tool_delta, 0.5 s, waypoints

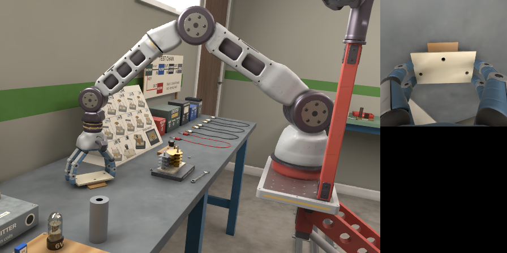R -283 420 1005, 0 100 0, -76 0 -65, 117, tips 19 -66 146, 18 67 146, -18 67 146, -18 -66 146. Base. Camera 442, 2 22 97, 100 -9 0

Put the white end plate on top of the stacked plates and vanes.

R500500500500500500483t500513504i500475504m500477504r500525504 B500500500
